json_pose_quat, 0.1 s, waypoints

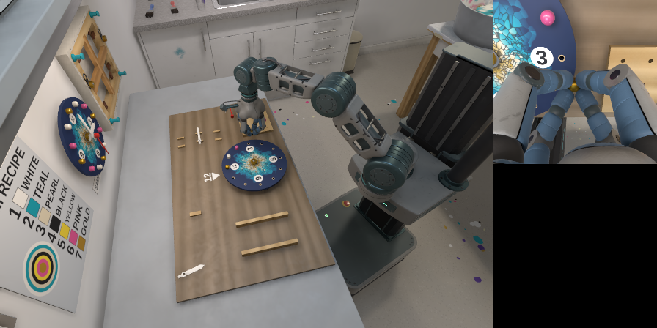R 422 -386 100, 0 0 -100, -89 -46 0, 11, tips 0 -16 157, 15 0 158, 0 14 158, -15 0 157. Base. Camera 786 300 839, -27 -57 -77, -87 50 -6
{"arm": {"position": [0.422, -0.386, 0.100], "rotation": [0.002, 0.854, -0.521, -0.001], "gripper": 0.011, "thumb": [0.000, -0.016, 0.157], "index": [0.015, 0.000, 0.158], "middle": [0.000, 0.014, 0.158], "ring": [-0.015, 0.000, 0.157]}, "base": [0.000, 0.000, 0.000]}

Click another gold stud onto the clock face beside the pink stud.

{"arm": {"position": [0.446, -0.374, 0.105], "rotation": [0.004, 0.852, -0.523, -0.003], "gripper": 0.000, "thumb": [0.000, -0.011, 0.155], "index": [0.007, 0.000, 0.154], "middle": [0.000, 0.007, 0.154], "ring": [-0.007, 0.000, 0.153]}}
